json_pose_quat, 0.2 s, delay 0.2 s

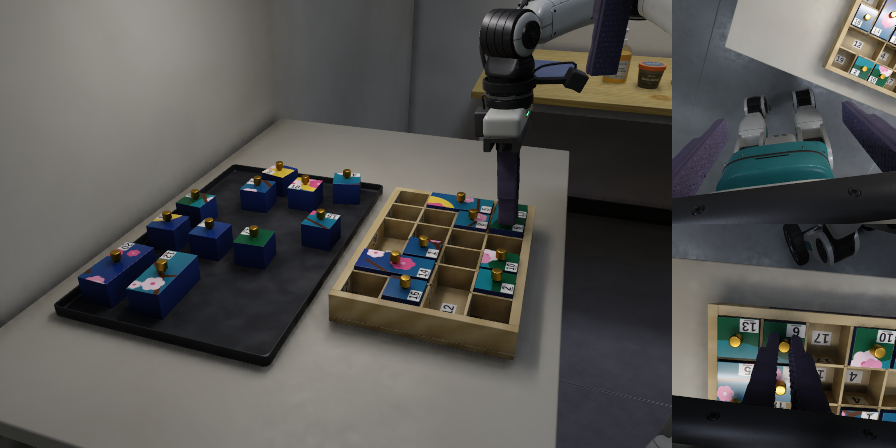R 219 -398 69, -10 7 -99, 55 83 0, 12. L 301 -53 362, 0 0 -100, 0 -100 0, 128. Base. Camera 614 337 484, -16 -86 -48, -98 18 -1
{"right": {"position": [0.219, -0.398, 0.069], "rotation": [0.058, -0.289, -0.955, -0.019], "gripper": 0.012}, "left": {"position": [0.301, -0.053, 0.362], "rotation": [0.001, 1.000, 0.001, 0.000], "gripper": 0.128}, "base": [0.000, 0.000, 0.000]}

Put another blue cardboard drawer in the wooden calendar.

{"right": {"position": [0.219, -0.398, 0.065], "gripper": 0.032}}
